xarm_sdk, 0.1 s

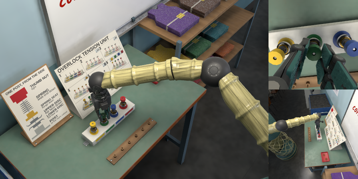R 866 158 111, -1 0 -100, -15 -99 0, 25. Camera 32 509 1291, 56 -36 -75, -55 -84 -1
arm.set_servo_cartesian([865.9, 157.8, 110.6, 180.0, 0.3, -8.4])
arm.set_gripper_position(188)

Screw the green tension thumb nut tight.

arm.set_servo_cartesian([870.0, 156.5, 110.4, 180.4, -0.2, -17.4])
arm.set_gripper_position(2)
